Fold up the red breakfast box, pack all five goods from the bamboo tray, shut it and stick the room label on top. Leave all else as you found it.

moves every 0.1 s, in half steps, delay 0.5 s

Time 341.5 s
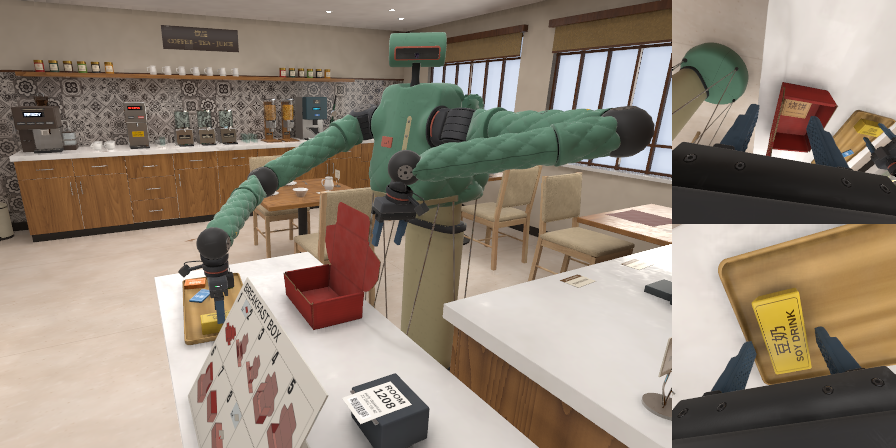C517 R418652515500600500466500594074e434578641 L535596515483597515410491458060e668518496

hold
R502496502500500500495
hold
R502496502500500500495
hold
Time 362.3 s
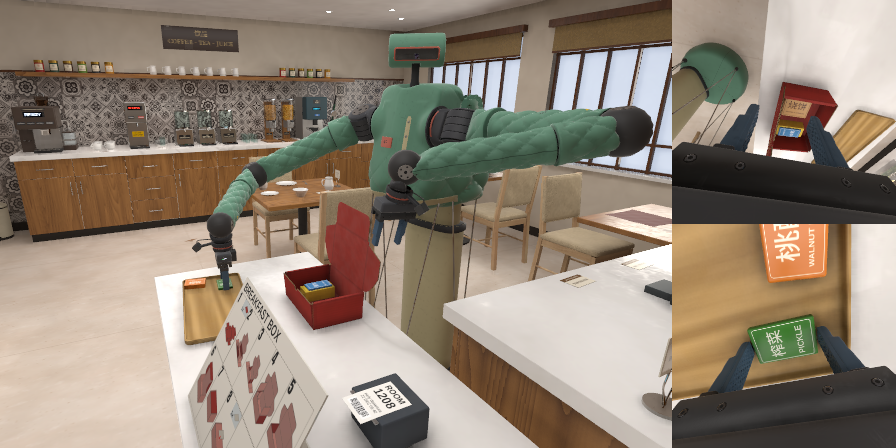C517 R404660585500600500466500594079e413584711 L535596515483597515410491458060e668519496

hold
R500498502498500500495
R499498504498500500504
R499498504500500500500
R502494502
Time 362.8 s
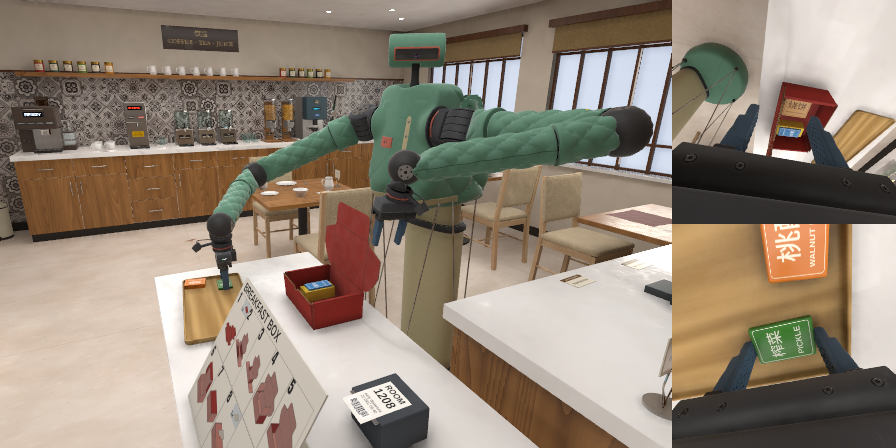C517 R404660585500600500466500594072e413584710 L535596515483597515410491458060e668518496

R502476502
R500454502
R500442502
R502446502
R501466504
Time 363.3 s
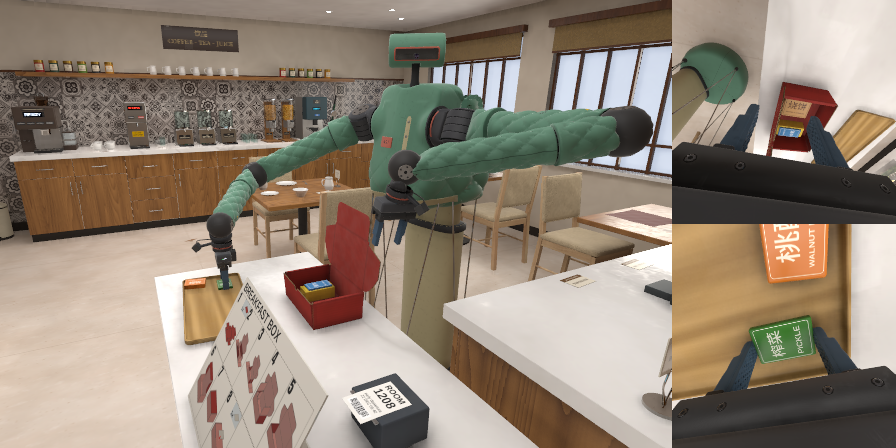C517 R404660585500600500466500594070e413584711 L535596515483597515410491458060e668518496

hold
hold
hold
R539484482
R576468461500498500500
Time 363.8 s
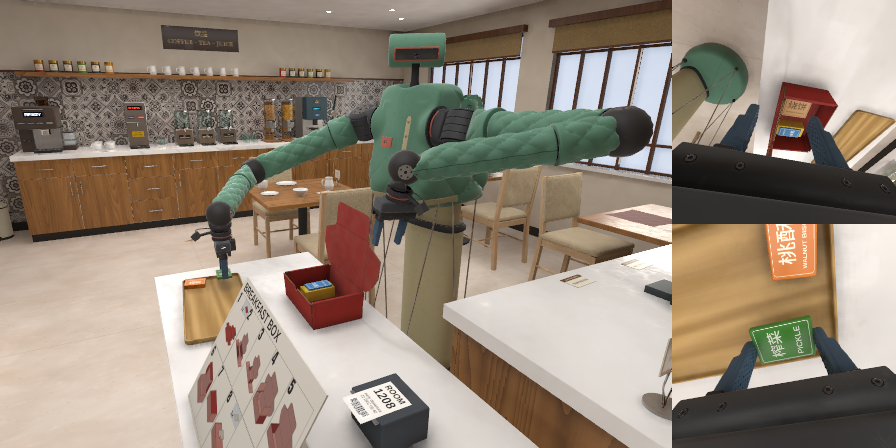C517 R404650585500600500466500594070e412581712 L535596515483597515410491458060e668519496

R599460449500496500500e503500435
R598464451
R597468455500498500500
R597470457500496500500
R597470457
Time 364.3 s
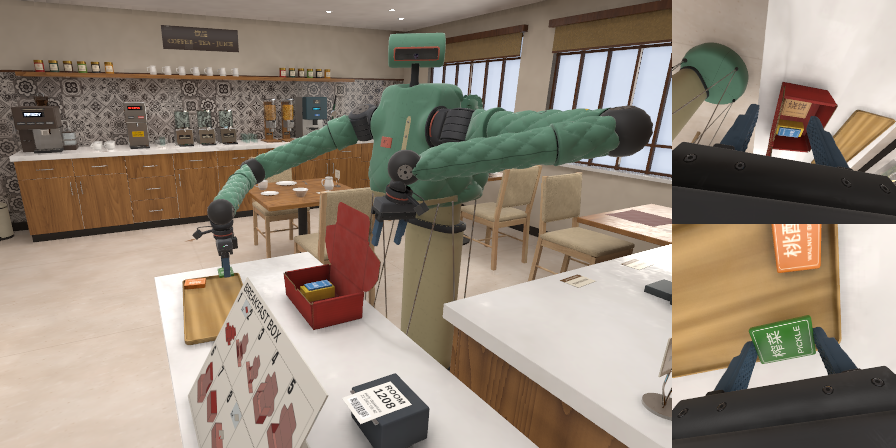C517 R408647583500600500466500594070e411580711 L535596515483597515410491458060e668519496

R597474457 L499496504
R601476456498498498500
R601478458
R603480458500496500500
R600482460
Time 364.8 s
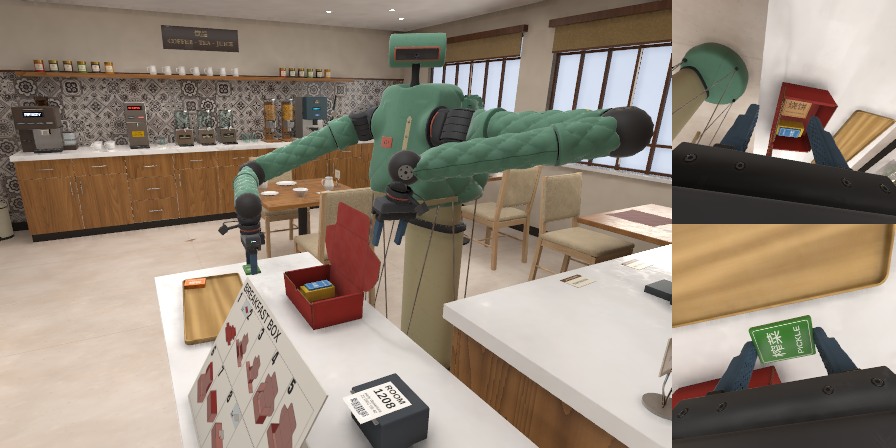C517 R434639570499600500463500593070e413581697 L535596515483597515410491458060e668518496

R600486460500498500500
R600488460498498500500
R603492456498496500500
R601496456
R597504455500498500500
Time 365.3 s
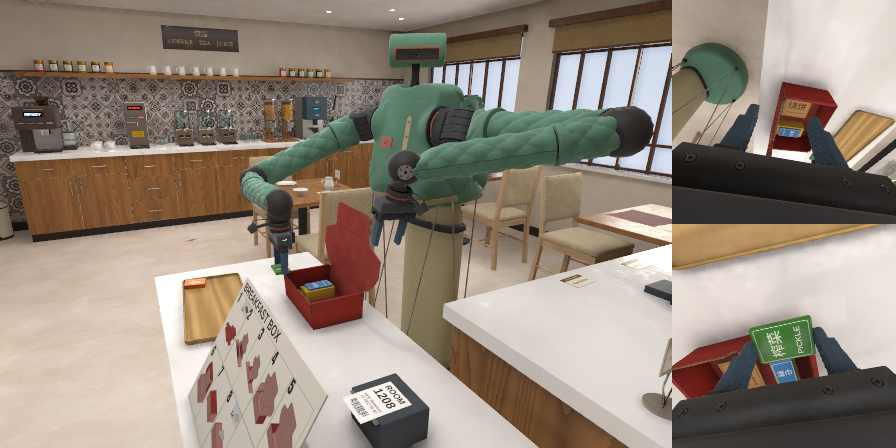C517 R460634558500600500461500592070e418584679 L535596515483597515410491458060e668518496

R591514458500496500500
R565542471
R532570486
R508588500
R502582502
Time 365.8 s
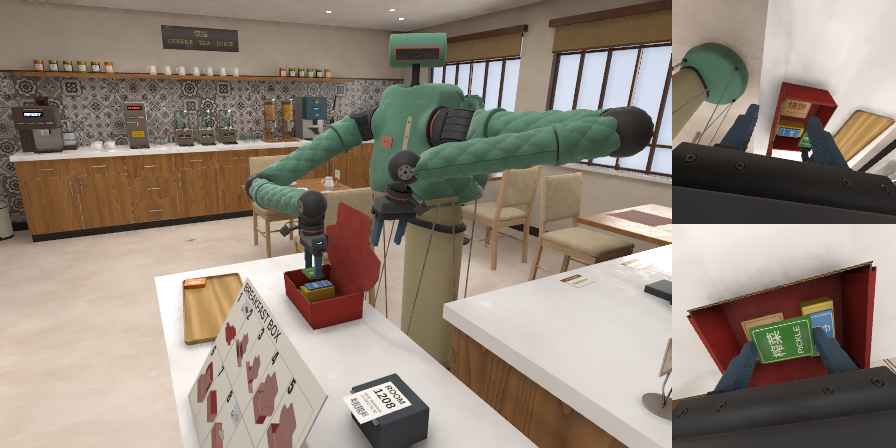C517 R486633546500600500459500591070e427587660 L535596515483597515409491458060e668518496

R499564504
R502540502500500500514
R502516500500500500511
R502504502
hold
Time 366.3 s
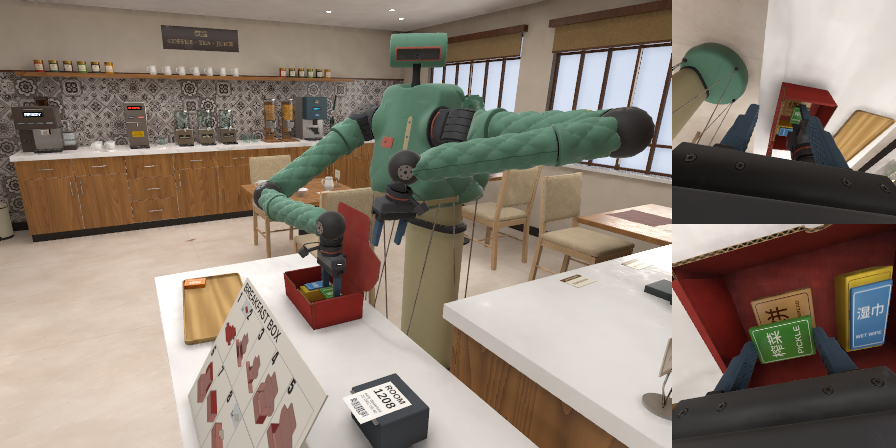C517 R498648540500600500458500591070e436594651 L535596515483597515409491458060e667518496

hold
hold
hold
hold
hold
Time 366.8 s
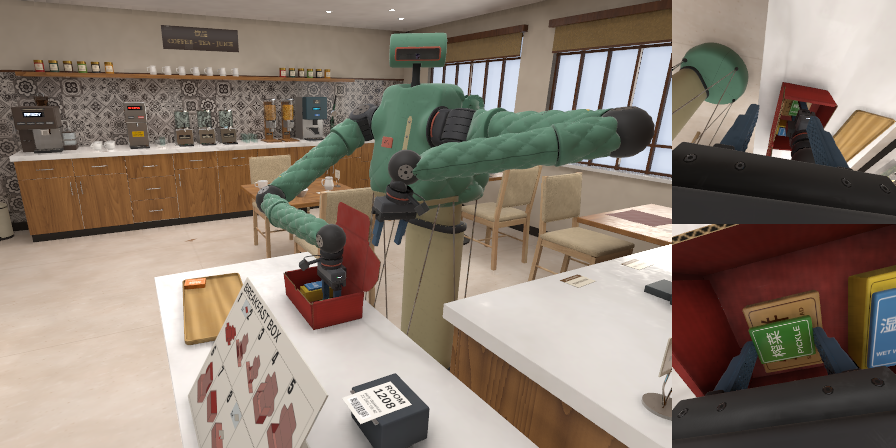C517 R498656540500600500458500591070e438598652 L535596515483597515410491458060e668518496

hold
R502490502
R500452502
R497412504
R482396508
R462406516500502500500
R429436526500504500500
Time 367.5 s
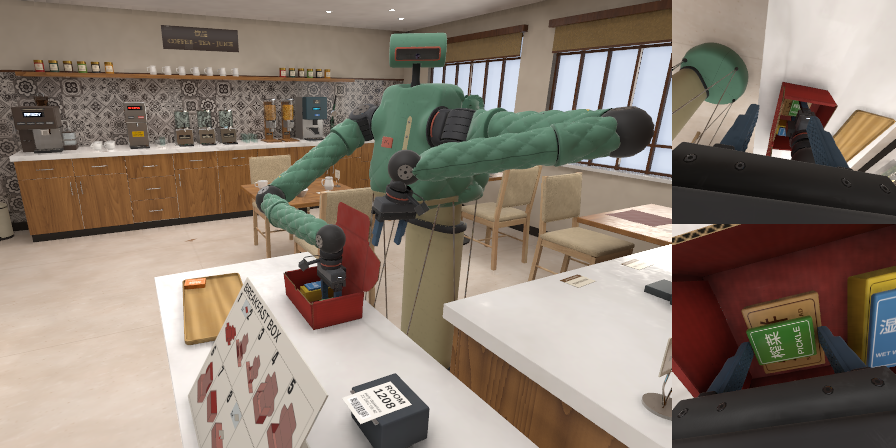C517 R498657540500600500458500591081e438599652 L535596515483597515410491458060e668518496

R407466534500506500500
R396488537500506500500
R396492537500504500500
R396496537500504500500
R398496538500506500496
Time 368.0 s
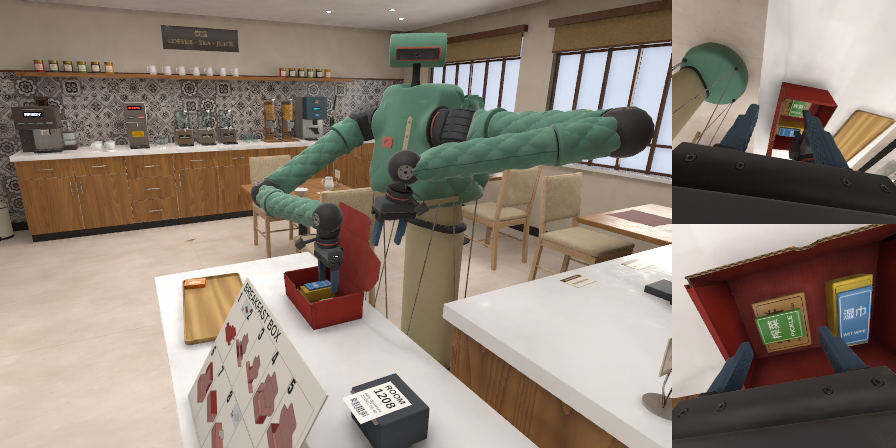C517 R494638541500600500458500591081e433591652 L535596515483597515409491458060e668518496

R398500538500506500500
R398504538500506500500
R396508539
R393508541500504500500
R395510541500506500500
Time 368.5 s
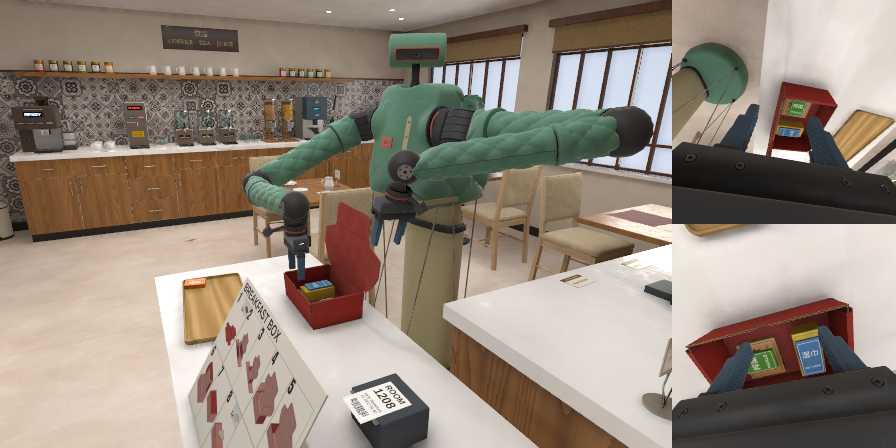C517 R468634550500600500462500593081e422585668 L535596515483597515410491458060e668518496

R400510538500506500500
R400512540500506502500
R400512538500506502495
R398514540
R400512538500504500500
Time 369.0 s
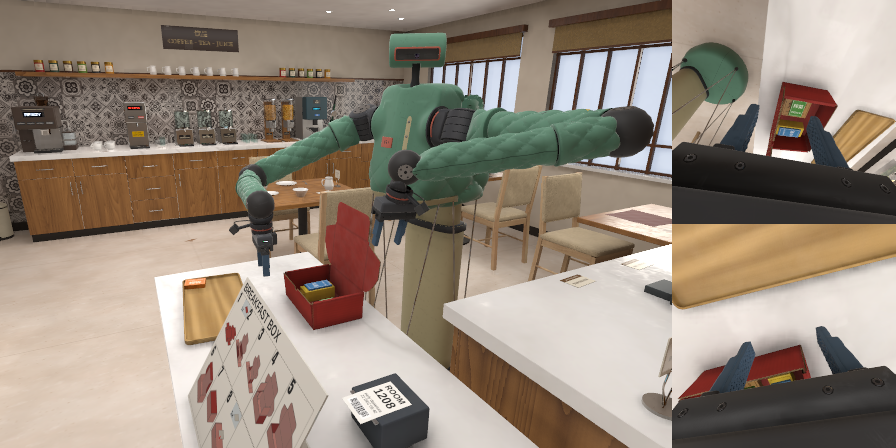C517 R440636559500600500467500594077e416582684 L535596515483597515410491458060e668518496

R395512541500506500500
R398512540
R399512542500504502500
R399510542500506502503
R400508540500506500500
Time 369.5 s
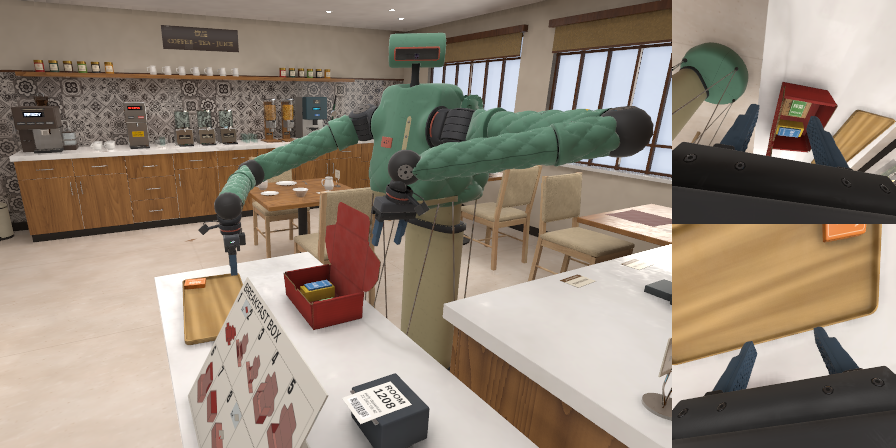C517 R414639569500600500471500596072e412579696 L535596515483597515410491458060e668518496

R402506539498506500495
R437502526
R477500512
hold
hold
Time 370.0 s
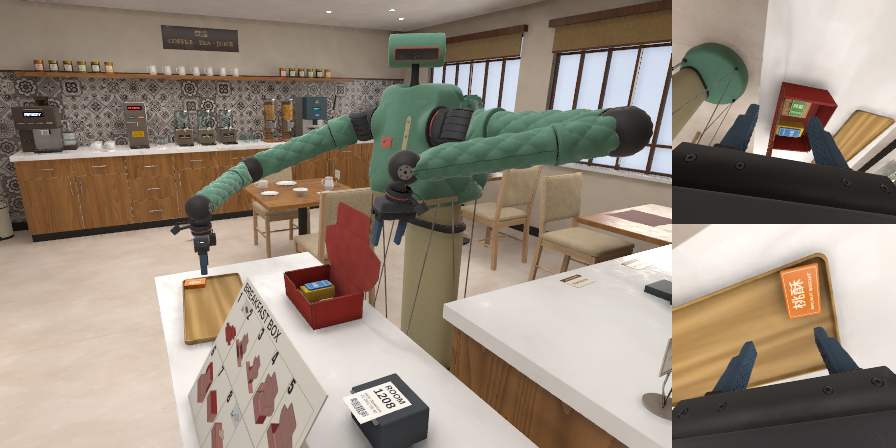C517 R387643579500600500476500597075e410577704 L535596515483597515410491458060e668519496

hold
hold
hold
R523522505502500500495
R543546507
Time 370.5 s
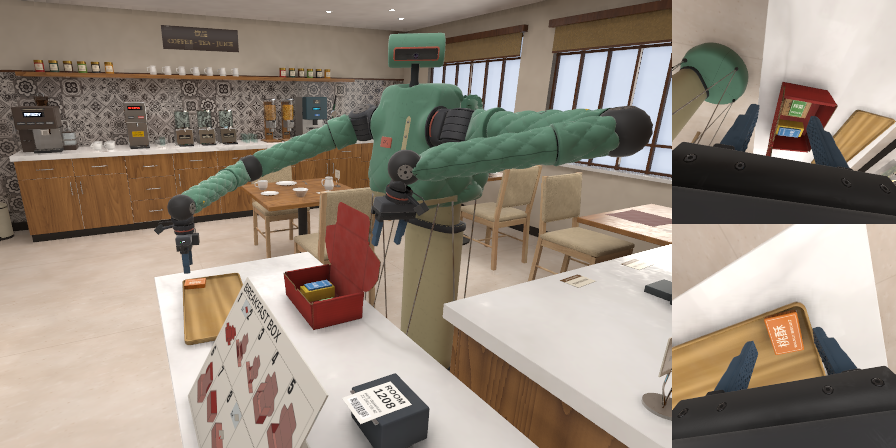C517 R374645584501600499478501598070e410576706 L535596515483597515410491458060e669519496

R543554507
R527544506500498502495
R515540505
R505534503e506512481
R499518504 Le485490493
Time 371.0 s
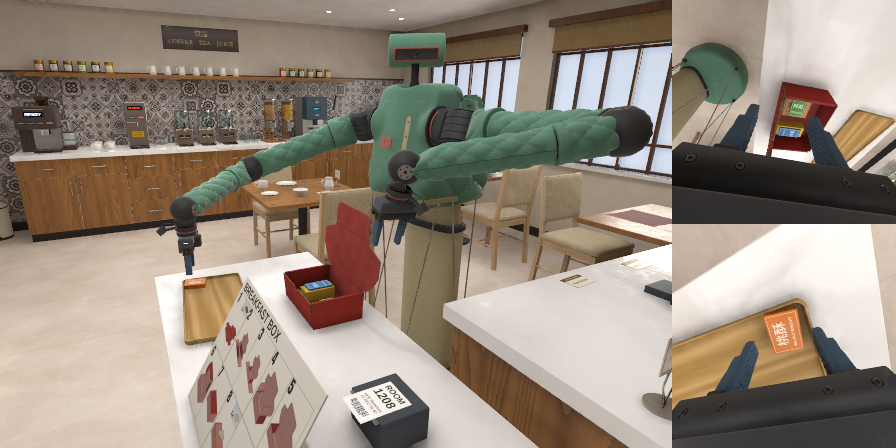C517 R377648584500600500478500598065e410576706 L535596515483597515409491458060e668519496

hold
hold
R502498502498500500495
hold
R502496502500500500495
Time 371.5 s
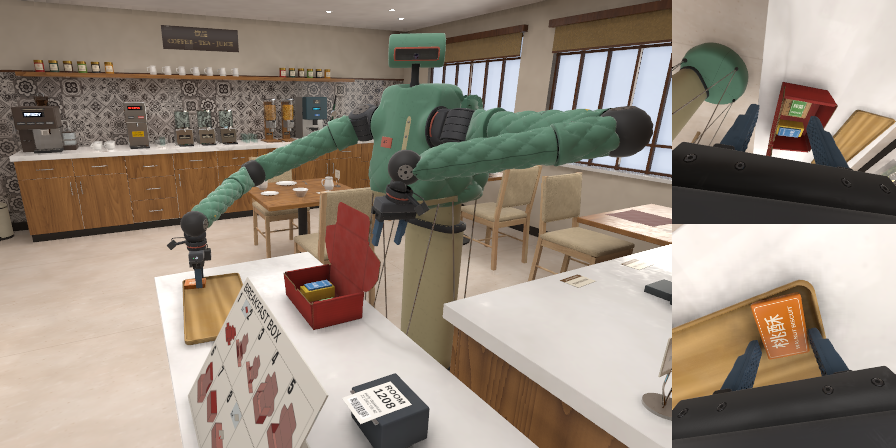C517 R382660585499600501477499597060e412582706 L535596515483597515410491458060e668519496

hold
R500498502500500500495
hold
R501498504500500500495
R501498504500500500504
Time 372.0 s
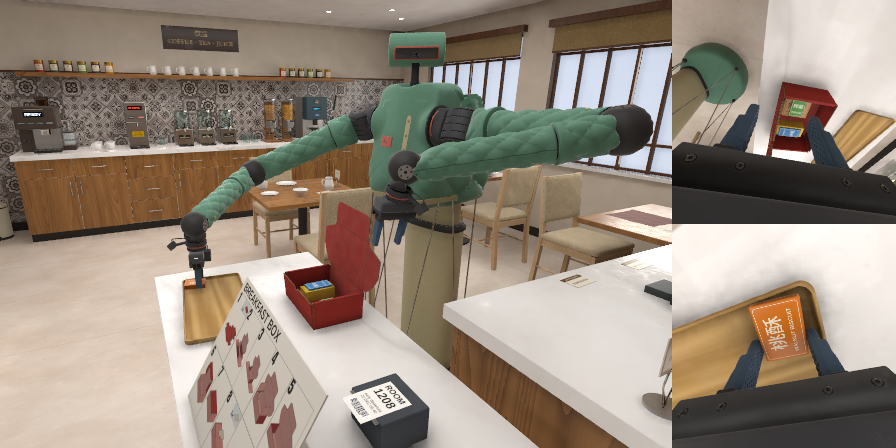C517 R382660585500600500477500597052e412581707 L535596515483597515410491458060e668518496

R500494502
R500476502
R502454502
R502442502
R502446502
R502466502
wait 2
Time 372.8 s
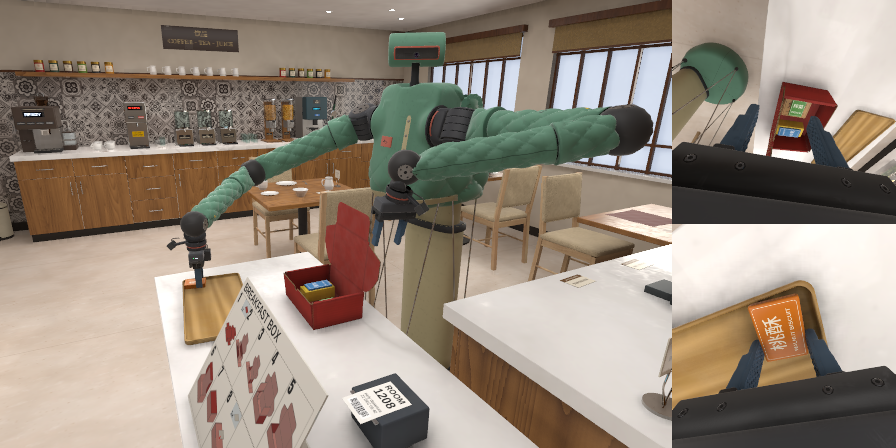C517 R382658585500600500477500597051e412581707 L535596515483597515410491458060e668518496

hold
R541488490
R582478479500496500500
R605474469500494500500
R603474469
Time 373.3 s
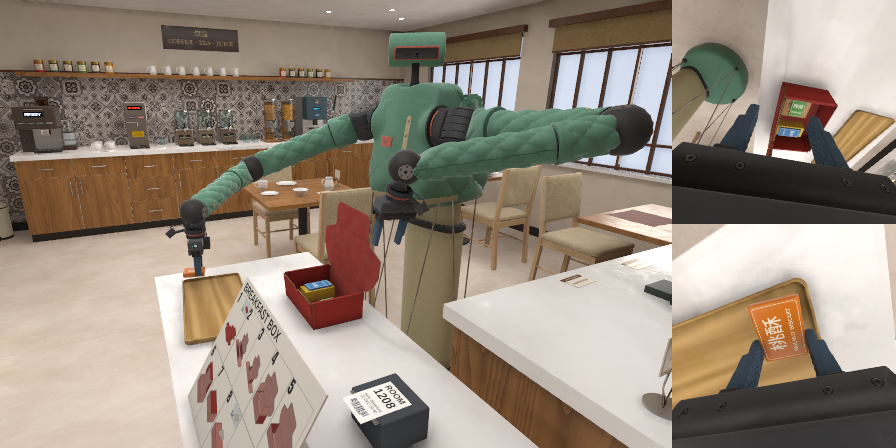C517 R382648585500600500477500597051e410577708 L535596515483597515410491458060e668518496

R603474469500496500500
R598476470500494500500
R599476468500494498500
R601476466498494498500
R599476468
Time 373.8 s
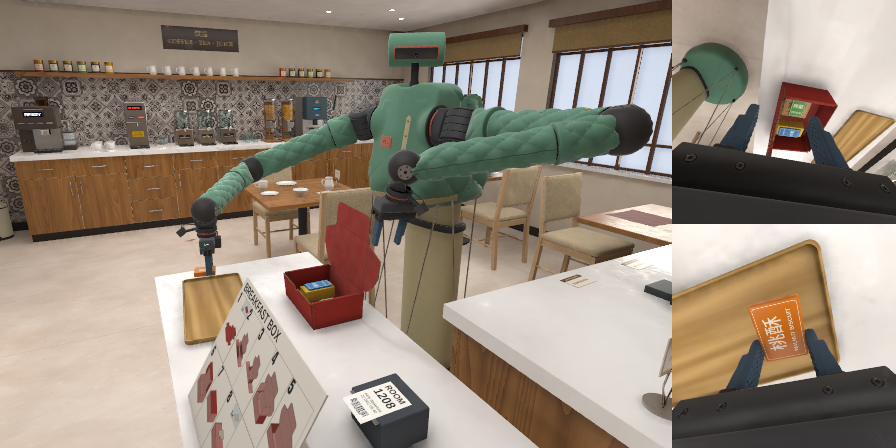C517 R395645581499600500475500597051e411578706 L535596515483597515410491458060e668518496

R601478466500494500500
R602478464500494500500
R599480466500494500500
R599480466500494498500
R600482464500494498500
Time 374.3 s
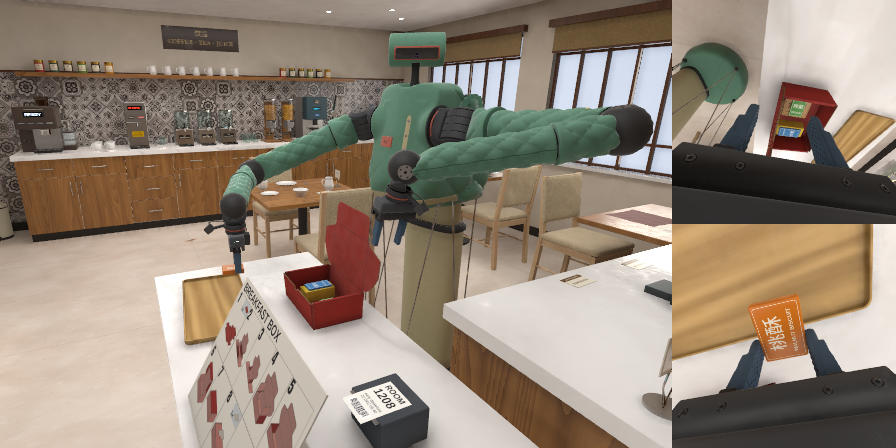C517 R422640571500600500471500596051e412580698 L535596515483597515409491458060e668518496

R602482464
R599486466498496500500
R602488464500494500500
R599492466500494500500
R604492465500494500500
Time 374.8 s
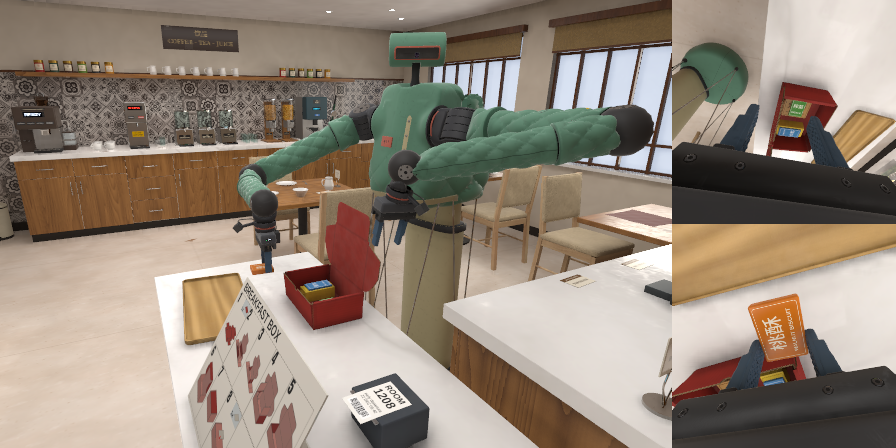C517 R448635562500600500466500594051e416583684 L535596515483597515410491458060e668518496

R601496466
R603500467498496500500
R596508469498496500500
R574532479
R546560487500498498500
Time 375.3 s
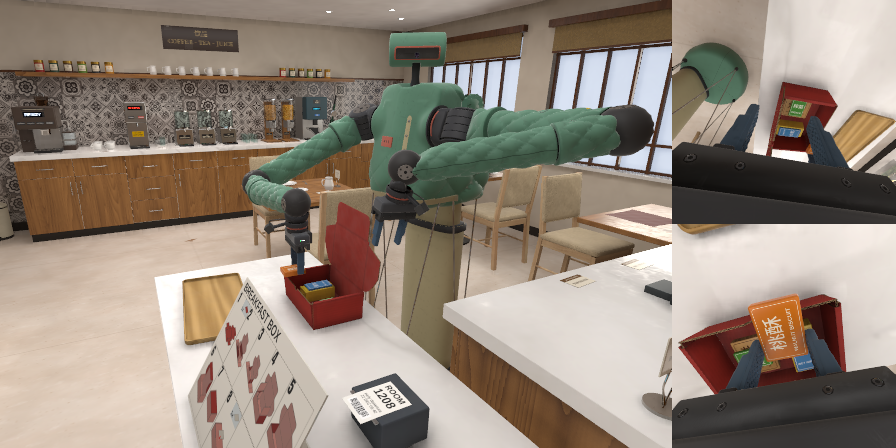C517 R474632551500600500462500592051e423586667 L535596515483597515410491458060e668518496

R519580498
R506576501
R501562504
R500540502498500502514
R500518502500500502511
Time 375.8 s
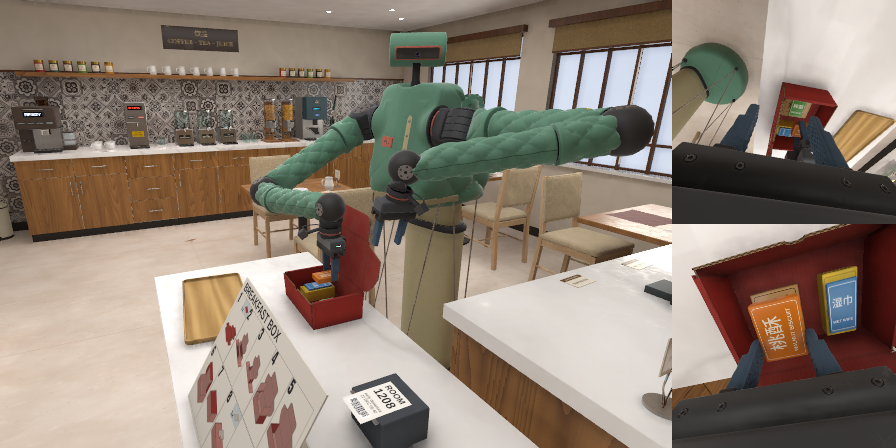C517 R499635542500600500459500591051e434591651 L535596515483597515409491458060e668517496

R502504502
hold
hold
hold
R499488504
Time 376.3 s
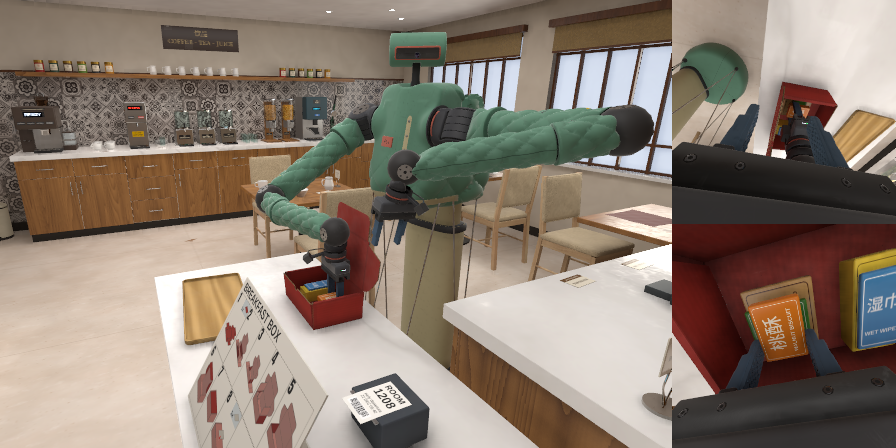C517 R501652542501600500458500591057e438598652 L535596515483597515410491458060e667517496

R499450504
R499410506498502500500
R488398518498512498500
R475412533498524498500
R462436545497532495500
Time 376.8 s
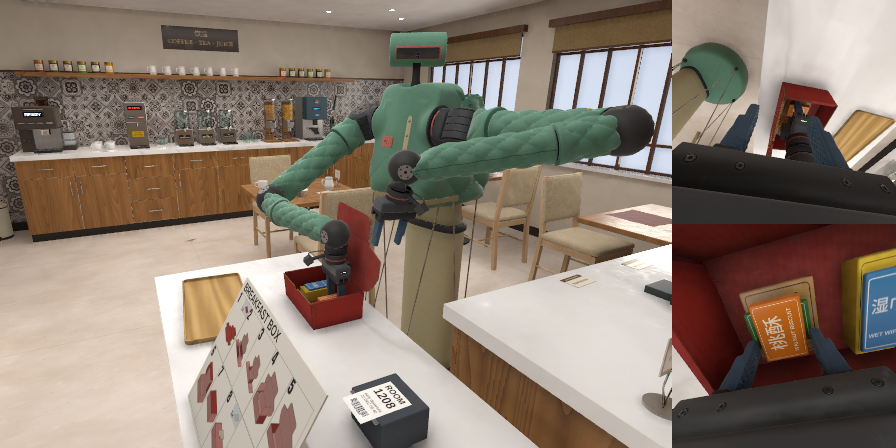C517 R501653542500600500458500591062e439598652 L535596515483597515410491458060e667517496

R457452550495538495500
R459466551495540495500
R463468547497540495500e478506546
R466470544497540495500
R469470540497540495500
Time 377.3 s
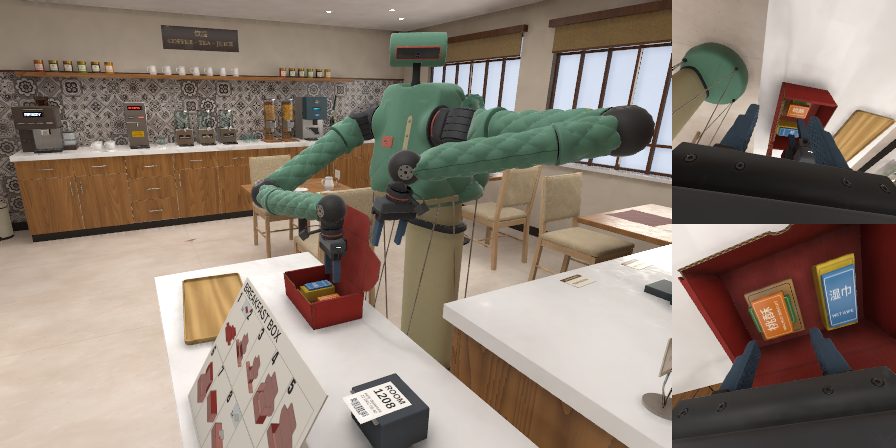C517 R498633546501600499469502595062e434593654 L535596515483597515410491458060e667517496

R471472539497540495500
R473476539497540495500
R473478539497540495500
R472476535495540495500
R473478533495540495500
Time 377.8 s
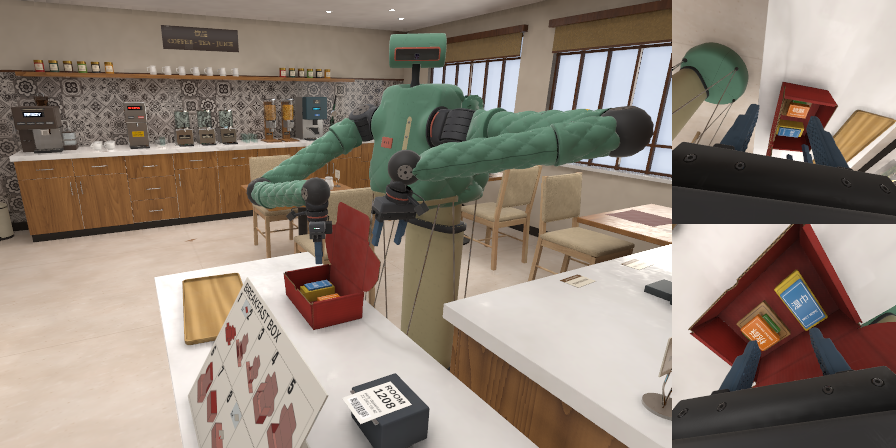C517 R488625558504600493504506600062e427594669 L535596515483597515410491458060e668518496

R475482533497538495500
R475480533497538495500
R475480533497540495500
R475480533495540495500
R472478535495540495500
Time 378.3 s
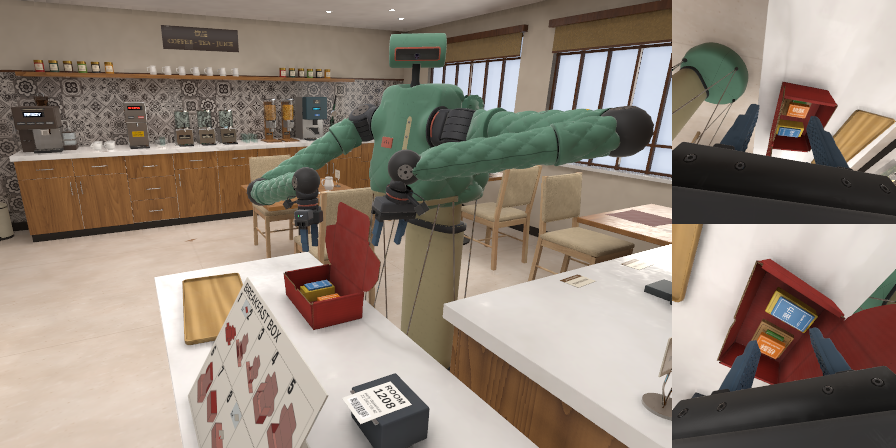C517 R480619566506599488540509591062e424597682 L535596515483597515410491458060e668518496

R470478537497540495500
R470478535496538497500
R471480533496536497500e527544526
R475480530496530497500e568594508
R481484525496524497500e581604495
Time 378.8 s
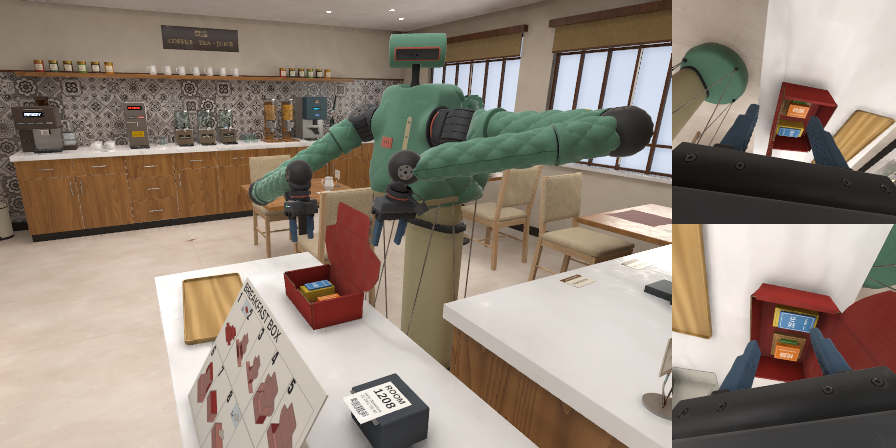C517 R473614575505598482570509571062e423600693 L535596515483597515410491458060e668518496

R488492516498514498500e553562491
Re518520492
hold
hold
R500494502 L499494504e487488495
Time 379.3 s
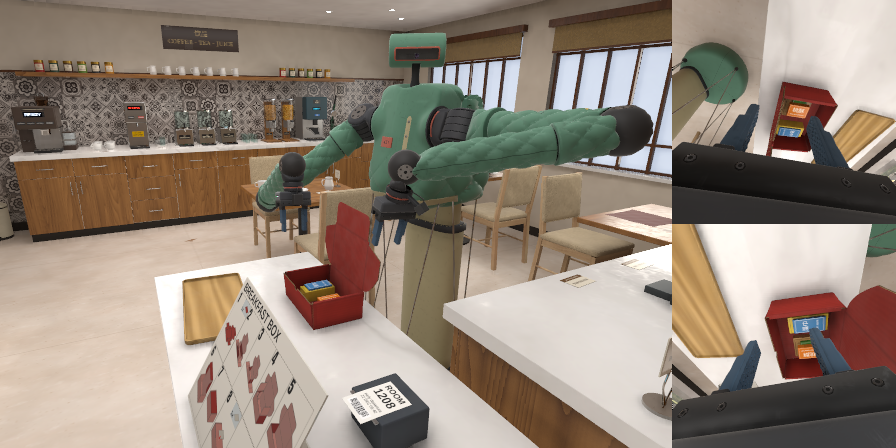C517 R466609583502598478589508545062e429610702 L535596515483597515410491458060e668518496

R502484502e502486492 L501484504e489480496
R502468502e502470492 L501466504e489466496
R501452504e500458492 L502452502e489458496
R501444504e498454489 L501444504e491454496
R499446504e498454489 L501446504e489456496
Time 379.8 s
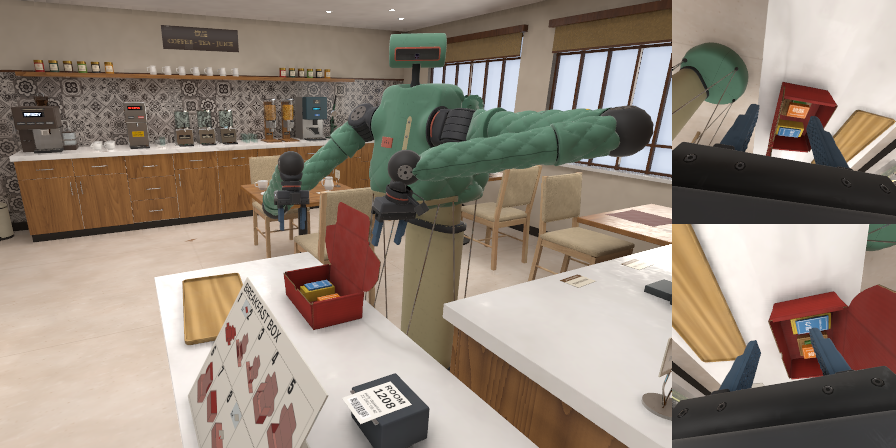C517 R465609584502597478591508542062e436618702 L535596515483597515410491458060e668518496

R500452502e500454490 L499450504e489454496
R500456502e500456492 L500456502e487456495
R502456502e500456492 L500456502e489456496
R501462504e501460496 L501462504e489458496
R501476504e504468501 L501474504e487462493
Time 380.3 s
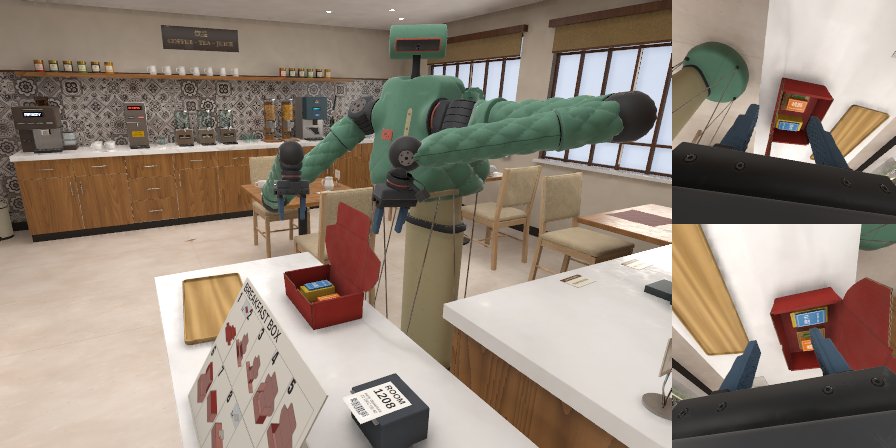C517 R465599584502597478591508542062e435610701 L535586515483597515410491458060e668510496

Re504482499 L501486504
hold
hold
hold
hold
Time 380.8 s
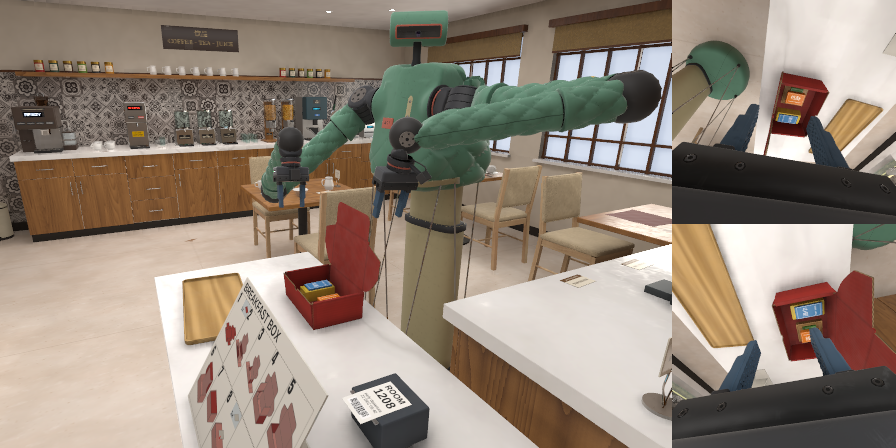C517 R465588583502597478591508542062e435599701 L535576515483597515410491458060e668499496

B500502498
B501508494
B503516489
B504525483
B506534477
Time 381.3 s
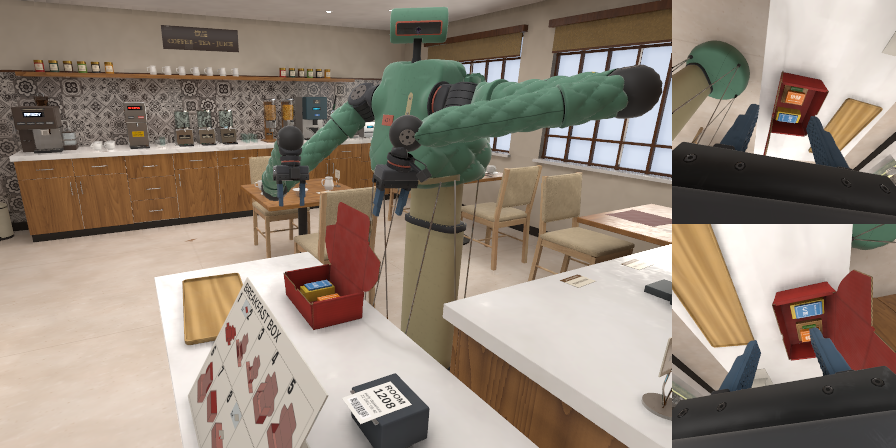C517 R465588583502597478591508542062e436597701 L535576515483597515410491458060e668497496

B507541472
B508545469
R502496500 B509547468
B509547467
B508545468
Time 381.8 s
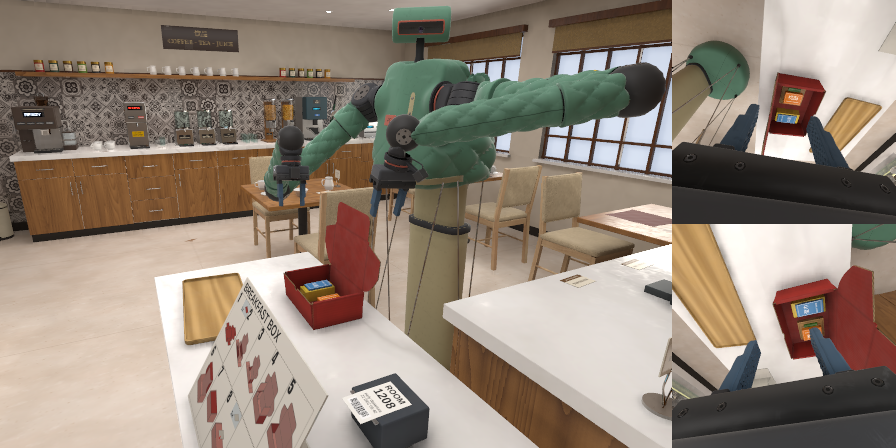C517 R465588582501597477592508538062e440597700 L532575511484597516408491462060e666497488

B508543470
B507537475
B505530480
B503520486
B502511493
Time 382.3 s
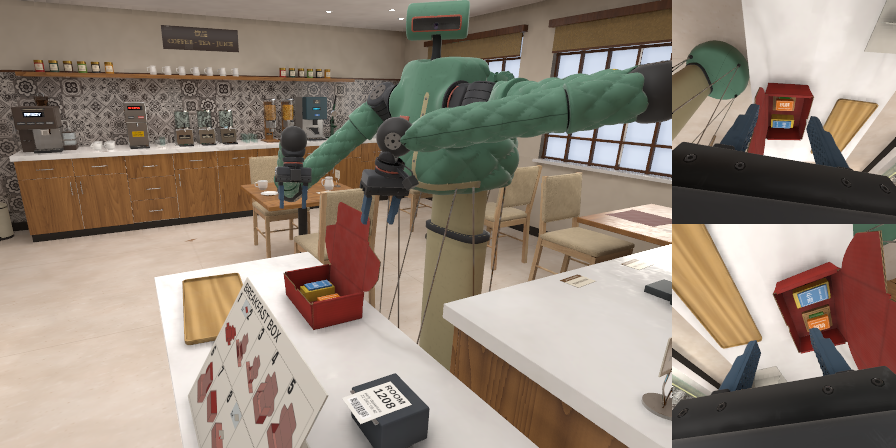C517 R466588574498597478596508527062e454597696 L525576496486597518404491473060e655497460

hold
hold
hold
hold
R503498496
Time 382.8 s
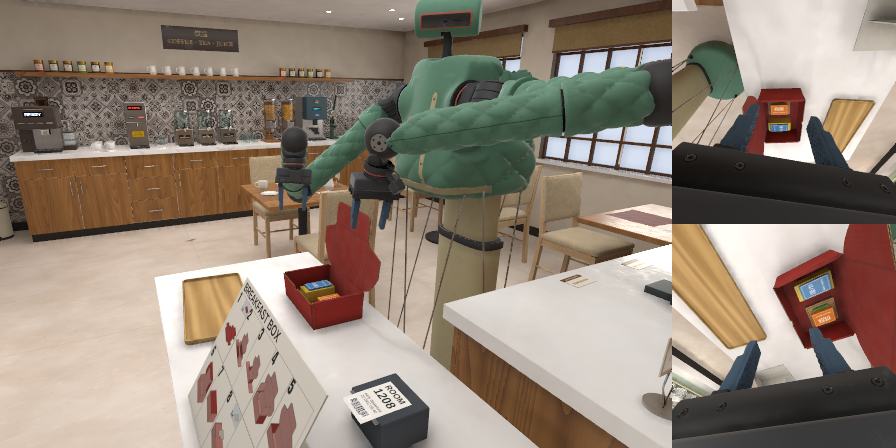C517 R467588570497597478598508520062e465597693 L519576487487597519402491480060e644496440

hold
hold
hold
hold
R524506540500494500500 L514516532500494500500
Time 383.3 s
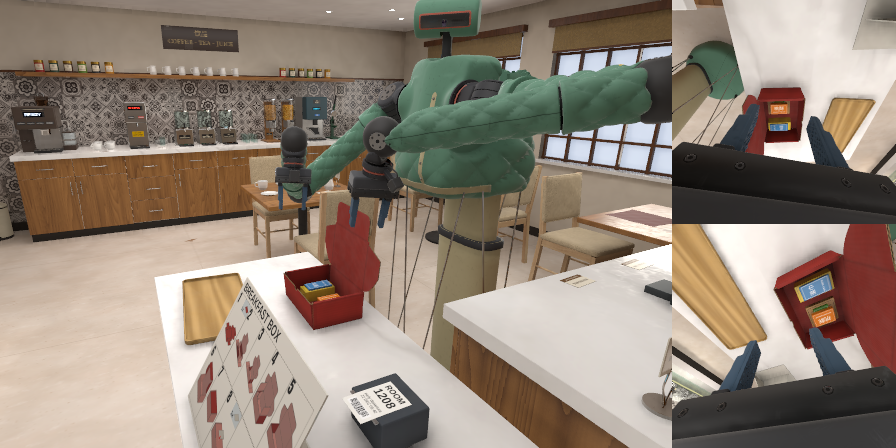C517 R466588571497597478598508520062e465597692 L519575488487597518402491480060e644496439

R549514576500488500500 L529536557500488500500
R562518595500484500500 L538546571500484500500
R562516593500484500500 L538544571500484500500
R562518593500484500500 L538548571500484500500
R559520590500484500500 L535548567500484500500e472504496
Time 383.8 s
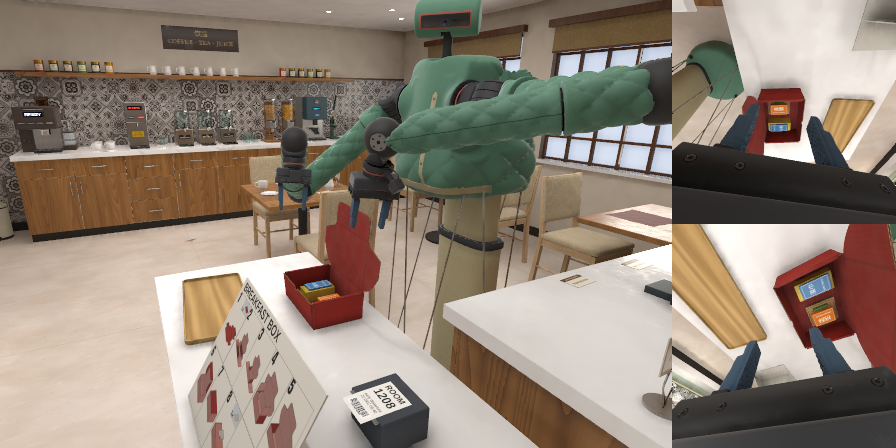C517 R467588570497597478598508520062e465597692 L519576488487597519403491480060e644496439

R559520590500484500500 L533548566500486498500
R556518585500486500500 L531544564500486498500
R536510555 L522526541
R515502524500496498500 L510508519
hold
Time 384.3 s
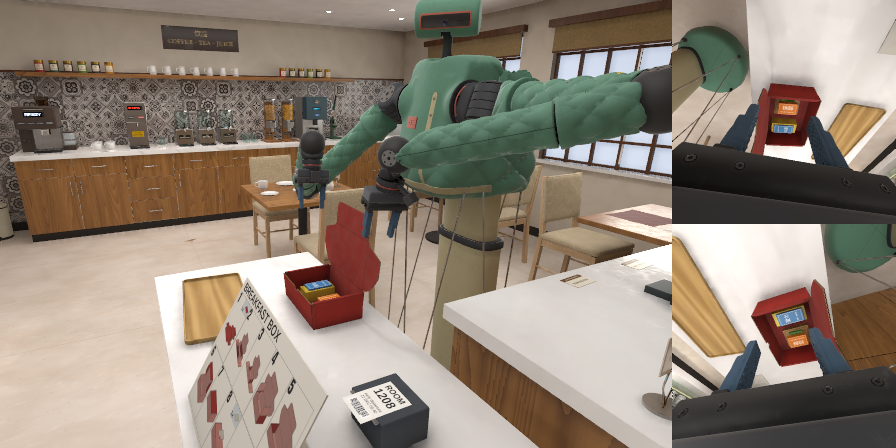C517 R483593594499597477594509534062e472599714 L529588505485597516406491466060e645500439

hold
hold
hold
R515518477500500502495 L489516532500500502495e452512494
R529538451 L480536557e420530489
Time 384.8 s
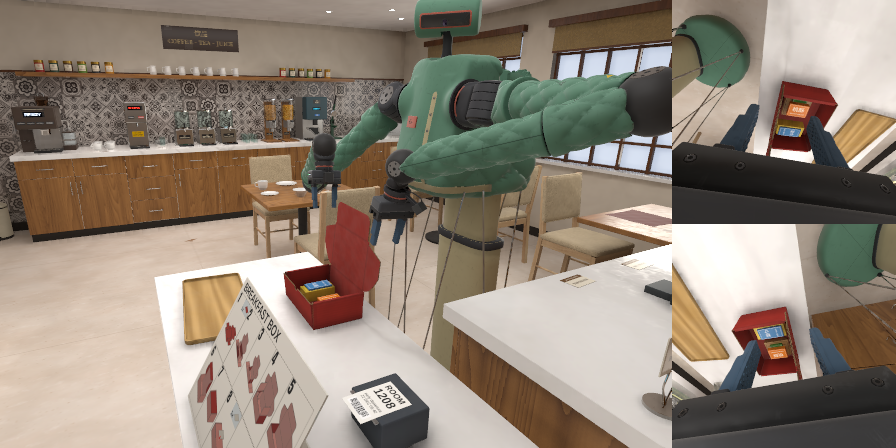C517 R492596607501597477591509542062e479596733 L534596515484598515409492459060e640502438

R528552443502500502495 L477552561500498502500
R518552455500500502495e503520466 L479554541500498502495e435550497
R512556470500500502500e514522482 L486554528e453550498
R507552485 L494550519e463538500
R507532495500500500497 L498530512e474514499
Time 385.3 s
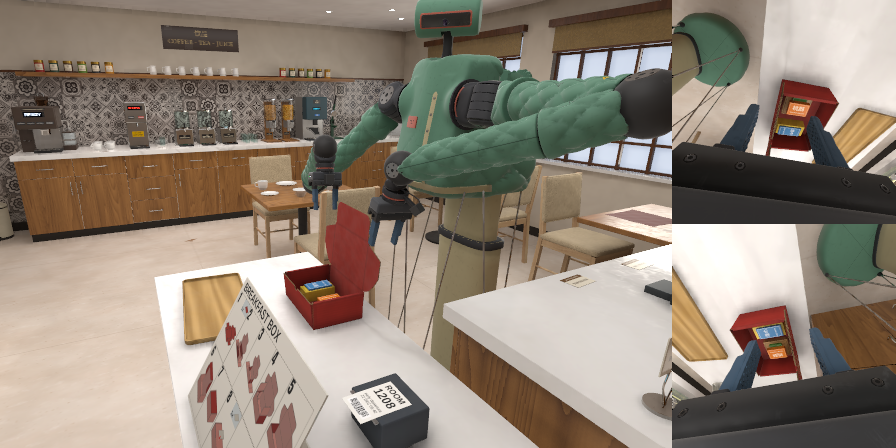C517 R494599604501597477591509541062e479597731 L532599519484597515409491459055e638502438

hold
R499498504
R499498504498500500495 L500498502500500500495
hold
R500498502500500500495
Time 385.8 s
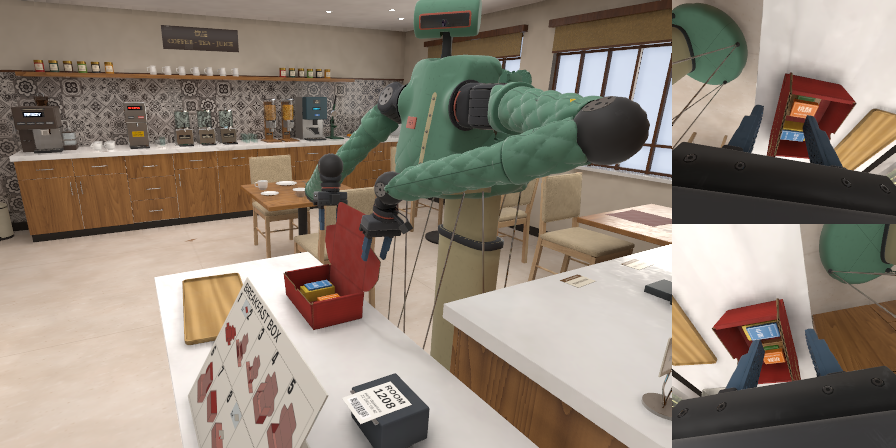C517 R497613594500598478590510542048e483605722 L528613526483597515410491458050e622513436

L502498502498500500495
R502498502500500502495
L504496503500500500495
R501498504500500500497
L501496504500500502495
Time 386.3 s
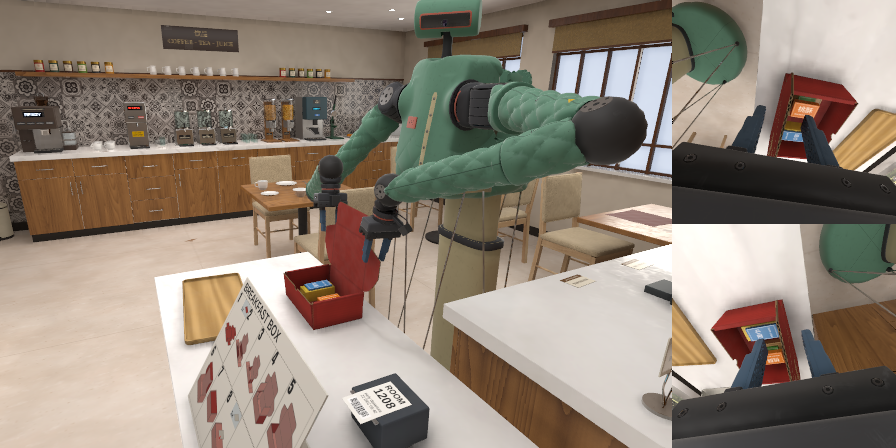C517 R497613594500597477591510541038e483606723 L528613527483597515410491458045e621514436

hold
hold
hold
R502498502500500500495 L502498502500500500495
hold
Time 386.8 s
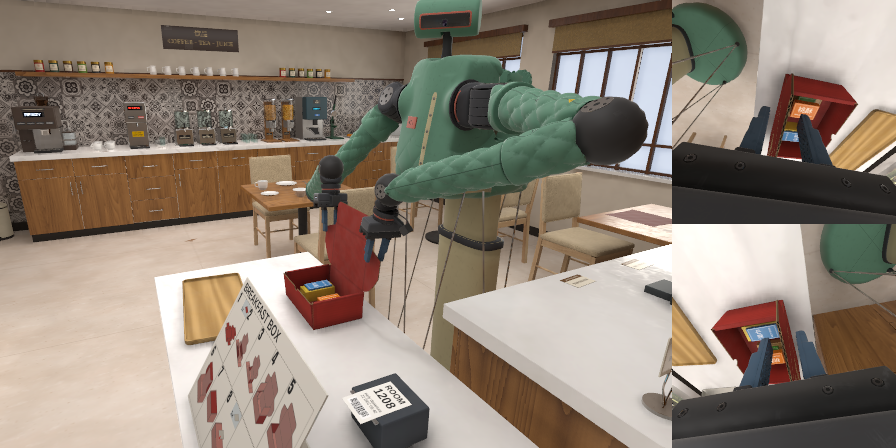C517 R497613594500597478590510541031e483606723 L528613526483597515410490458030e622514436

R502496502500500500495 L502498502500500500495
hold
R502498502498500500495 L502498502500500500495
hold
hold
L501496504
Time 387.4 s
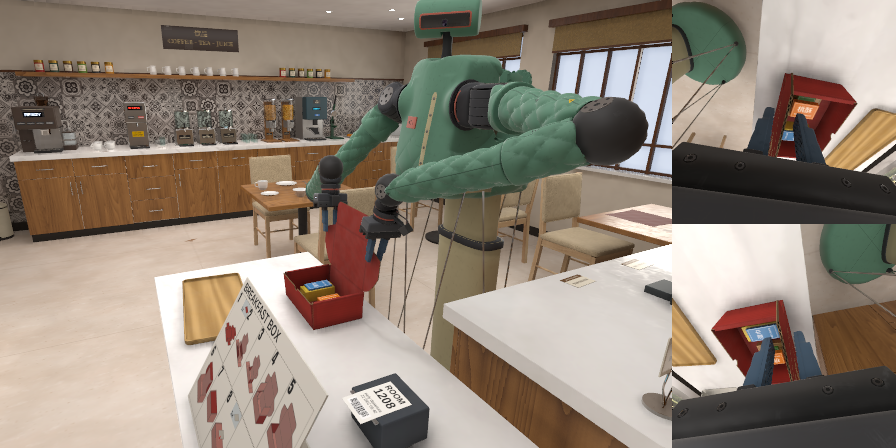C517 R497613594500598478590510542026e483606723 L528613527482597515410490458025e622514437

R501498504500500500495 L501496504498500500495
hold
R502498502500500500497 L502498502500500500497
hold
R502498502500500500497 L502498502500500500497
